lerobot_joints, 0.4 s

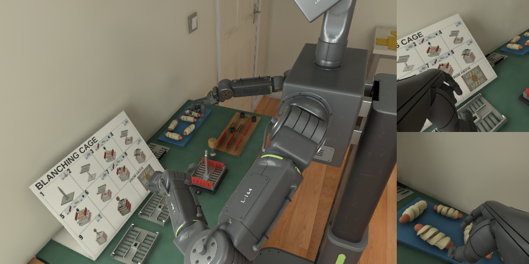R joints 23 47 -36 89 37 -36 42, 586 -281 72, 20 29 -94, 98 -12 17, 23, tips 13 15 105, 13 64 105, 5 36 62, -9 33 55, -18 33 50. L joints 22 70 -51 123 35 -34 59, 448 204 130, 7 -36 -93, -98 17 -14, 18, tips 14 -18 91, 14 -61 92, 5 -36 62, -8 -34 55, -18 -33 50. Torso joints 849. Base. Camera 15 759 855, 38 -71 -59, -90 -44 -5
{"right_j1.pos": 23.0, "right_j2.pos": 46.8, "right_j3.pos": -36.0, "right_j4.pos": 88.6, "right_j5.pos": 36.7, "right_j6.pos": -36.1, "right_j7.pos": 42.0, "right_grip.pos": 28, "right_thumb_x.pos": 12.7, "right_thumb_y.pos": 14.9, "right_thumb_z.pos": 104.8, "right_index_x.pos": 12.8, "right_index_y.pos": 64.0, "right_index_z.pos": 105.2, "right_middle_x.pos": 5.0, "right_middle_y.pos": 36.4, "right_middle_z.pos": 62.4, "right_ring_x.pos": -8.6, "right_ring_y.pos": 33.4, "right_ring_z.pos": 55.5, "right_little_x.pos": -18.2, "right_little_y.pos": 32.9, "right_little_z.pos": 50.0, "left_j1.pos": 22.0, "left_j2.pos": 69.6, "left_j3.pos": -50.7, "left_j4.pos": 123.0, "left_j5.pos": 34.5, "left_j6.pos": -34.2, "left_j7.pos": 59.0, "left_grip.pos": 23, "left_thumb_x.pos": 14.1, "left_thumb_y.pos": -18.0, "left_thumb_z.pos": 90.9, "left_index_x.pos": 14.3, "left_index_y.pos": -61.3, "left_index_z.pos": 92.0, "left_middle_x.pos": 5.0, "left_middle_y.pos": -36.4, "left_middle_z.pos": 62.2, "left_ring_x.pos": -8.5, "left_ring_y.pos": -33.5, "left_ring_z.pos": 55.2, "left_little_x.pos": -18.1, "left_little_y.pos": -32.7, "left_little_z.pos": 50.1, "t1.pos": 849.2, "forward.pos": 0.0, "left.pos": 0.0, "turn_left.pos": 0.0}

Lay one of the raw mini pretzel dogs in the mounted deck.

{"right_j1.pos": 24.5, "right_j2.pos": 40.7, "right_j3.pos": -37.3, "right_j4.pos": 83.1, "right_j5.pos": 32.6, "right_j6.pos": -34.8, "right_j7.pos": 41.8, "right_grip.pos": 29, "right_thumb_x.pos": 12.7, "right_thumb_y.pos": 14.7, "right_thumb_z.pos": 104.9, "right_index_x.pos": 12.7, "right_index_y.pos": 64.4, "right_index_z.pos": 104.6, "right_middle_x.pos": 5.0, "right_middle_y.pos": 36.2, "right_middle_z.pos": 62.6, "right_ring_x.pos": -8.9, "right_ring_y.pos": 33.4, "right_ring_z.pos": 55.6, "right_little_x.pos": -18.1, "right_little_y.pos": 32.9, "right_little_z.pos": 50.4, "left_j1.pos": 22.1, "left_j2.pos": 69.6, "left_j3.pos": -50.7, "left_j4.pos": 123.0, "left_j5.pos": 34.6, "left_j6.pos": -34.2, "left_j7.pos": 59.0, "left_grip.pos": 23, "left_thumb_x.pos": 14.0, "left_thumb_y.pos": -18.0, "left_thumb_z.pos": 90.9, "left_index_x.pos": 14.2, "left_index_y.pos": -61.5, "left_index_z.pos": 92.0, "left_middle_x.pos": 5.0, "left_middle_y.pos": -36.6, "left_middle_z.pos": 61.7, "left_ring_x.pos": -8.3, "left_ring_y.pos": -33.3, "left_ring_z.pos": 54.3, "left_little_x.pos": -18.0, "left_little_y.pos": -33.1, "left_little_z.pos": 49.9, "t1.pos": 849.2, "forward.pos": -0.1, "left.pos": 0.1, "turn_left.pos": 0.0}
